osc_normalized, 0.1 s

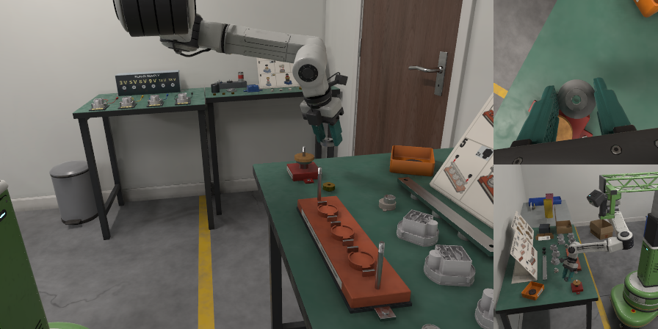R 709 318 103, 33 28 -90, 65 -76 0, 42. Base. Camera 408 -632 411, 7 93 -36, 99 -9 -4

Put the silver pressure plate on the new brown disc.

[-0.099, 0.002, 0.047, 0.000, 0.004, 0.031, 0.32, 0.000, 0.000, 0.000]
